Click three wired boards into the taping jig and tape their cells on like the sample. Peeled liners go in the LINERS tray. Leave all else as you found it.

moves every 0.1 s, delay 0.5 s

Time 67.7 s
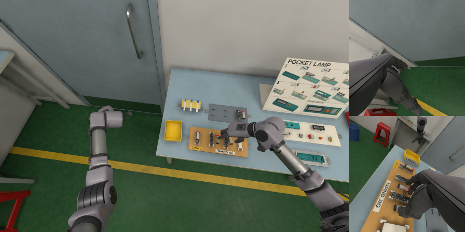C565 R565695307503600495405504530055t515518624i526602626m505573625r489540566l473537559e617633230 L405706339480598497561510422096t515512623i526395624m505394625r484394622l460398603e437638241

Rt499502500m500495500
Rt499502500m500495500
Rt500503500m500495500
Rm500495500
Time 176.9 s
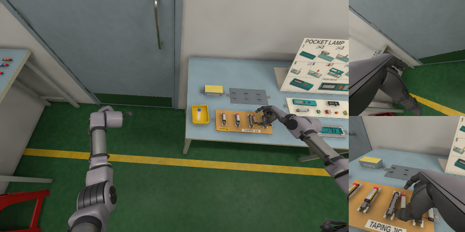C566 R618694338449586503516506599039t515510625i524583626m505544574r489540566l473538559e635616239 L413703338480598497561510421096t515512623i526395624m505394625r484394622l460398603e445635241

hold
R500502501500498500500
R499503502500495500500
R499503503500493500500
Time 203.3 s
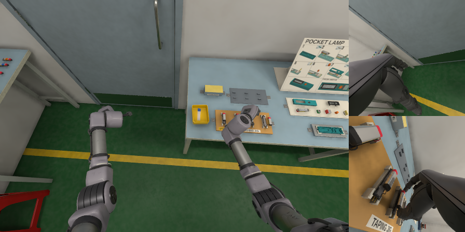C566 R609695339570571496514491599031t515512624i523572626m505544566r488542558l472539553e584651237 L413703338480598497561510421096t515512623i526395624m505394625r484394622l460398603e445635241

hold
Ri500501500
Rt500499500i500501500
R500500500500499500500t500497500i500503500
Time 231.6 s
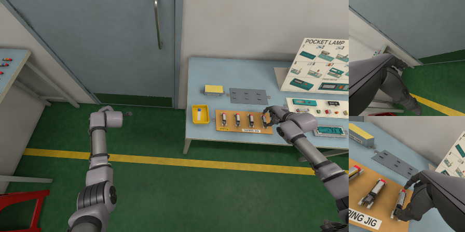C566 R629696338491600500514501599038t515510625i524582626m505544574r489540566l473538559e631622236 L413703338480598497561510421096t515512623i526395624m505394625r484394622l460398603e445635241

Rt500503500i499495499
Rt501506499i500495498m500500497r500500497l500500498
Rt501508499i500496499
Rt501509499i500495499m500500497r500500497l500500497
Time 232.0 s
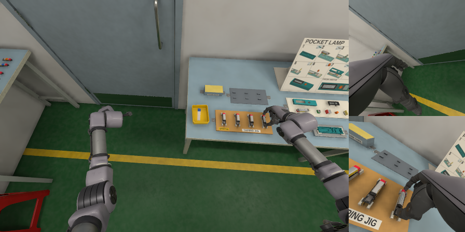C566 R629696338491600500514501599032t515513625i523577626m505544574r489540566l473538559e631622236 L413703338480598497561510421096t515512623i526395624m505394625r484394622l460398603e445635241

Ri499493499m500500497r500500497
Rt500506500m500500497l500500498
Rm500500497r500501498l500501498
hold
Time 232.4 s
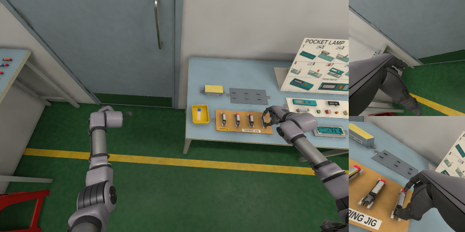C566 R629696338491600500514501599031t515512625i523574626m505544573r489540565l473538559e631622236 L413703338480598497561510421096t515512623i526395624m505394625r484394622l460398603e445635241

R499499500500501498500
R499498500500502495500t502507499m500500499r500501499l500501499
R499498500500502494500
R499498500500502493500
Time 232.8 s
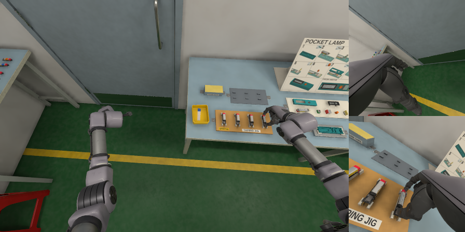C566 R629696338491600500514501599030t515514624i523574626m505544569r489540561l473538556e631622236 L413703338480598497561510421096t515512623i526395624m505394625r484394622l460398603e445635241

R499499500500501492500
R498499500499501491500
R498500500499501489500
R497500500499500486500
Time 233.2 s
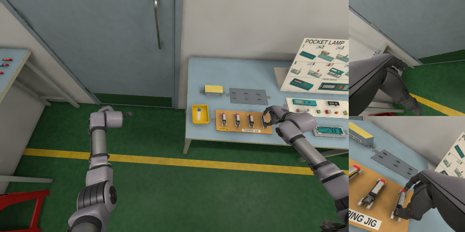C566 R629696338494600500515501599030t514514624i523574625m505544567r488541560l473539554e631623235 L413703338480598497561510421096t515512623i526395624m505394625r484394622l460398603e445635241

R497500500499500484500
R497501500499500482500
R497501500499500481500
R496501500498500482500
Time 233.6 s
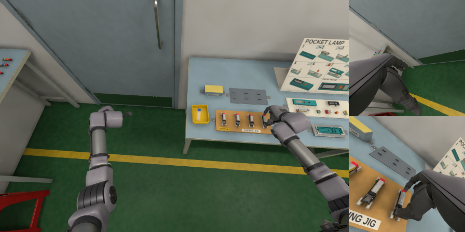C566 R629695338505600500517499599030t515514624i523574625m505544567r488542559l472539554e628626234 L413703338480598497561510421096t515512623i526395624m505394625r484394622l460398603e445635241

R497501500498500483500
R498501500499500483500
R498502500499500485500
R497501500499499488500
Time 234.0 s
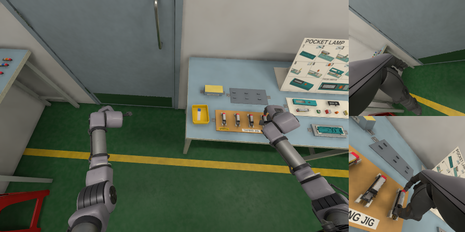C566 R629695338527596499517496598030t515514624i523574625m505544567r488542559l472539554e620634234 L413703338480598497561510421096t515512623i526395624m505394625r484394622l460398603e445635241

R498501500499499491500
R500500500500500494500t500507500
hold
hold
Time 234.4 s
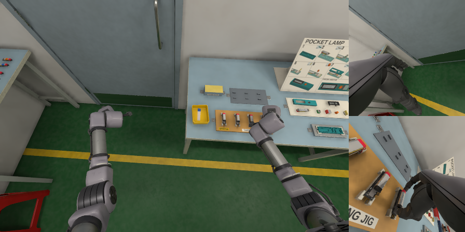C566 R629695338549587497516494599030t515514624i523574625m505544567r488542559l472539554e609641235 L413703338480598497561510421096t515512623i526395624m505394625r484394622l460398603e445635241

hold
hold
hold
R500501500500500499500
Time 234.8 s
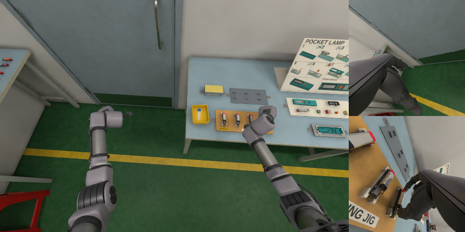C566 R628695338561579497514493599030t515514624i523574625m505544567r488542559l472539554e603644235 L413703338480598497561510421096t515512623i526395624m505394625r484394622l460398603e445635241

hold
R499501501500501498500
R500501501
R500502500500500498500
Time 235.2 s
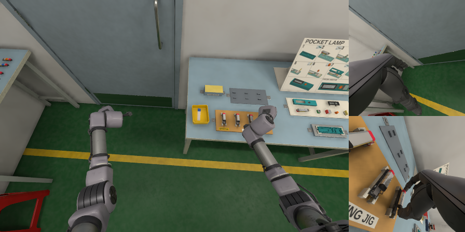C566 R628695338561579497515493599030t514514624i523574625m505544567r488542559l472539554e603644236 L413703338480598497561510421096t515512623i526395624m505394625r484394622l460398603e445635241

R500501500500500498500
R499502500
R499502501500501499500t501505500i500495500
Rt500502500i500498500
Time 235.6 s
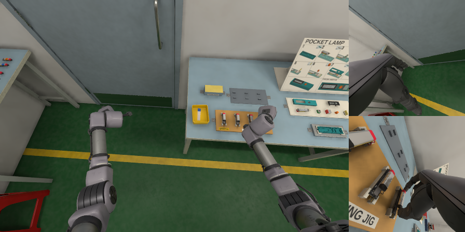C566 R628695338563578497515492599030t514514624i523574625m505544567r488542559l472539554e602644236 L413703338480598497561510421096t515512623i526395624m505394625r484394622l460398603e445635241

Rt501500500i500501500
Rt501500500
Rt500499500i500501500
Ri500501500
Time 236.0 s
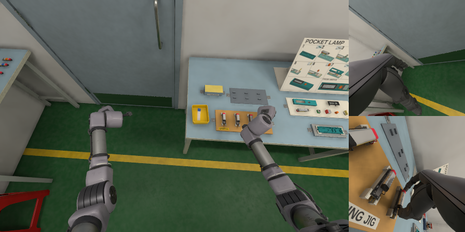C566 R628696338564577496515492599030t514514624i523574625m505544567r488542559l472539554e601645236 L413703338480598497561510421096t515512623i526395624m505394625r484394622l460398603e445635241

Rt500497500i500503500
Rt501494500i501507500m500500502r500499502l500499502
Rm500500505r500499504l500499504
Rt501499500m500500506r500499505l500499504
Ri500502500m500500505r500499504l500499503
Rl500499502
